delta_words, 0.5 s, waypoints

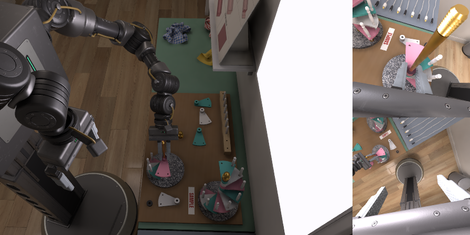R -209 564 279, 0 100 0, -29 0 -96, 110. L -53 1011 513, 2 74 -67, -100 0 -2, 18. Base. Camera 1140, -1 82 57, 100 1 0

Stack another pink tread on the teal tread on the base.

R right 0 L down 3 tipaway 0 close 18 B500500500
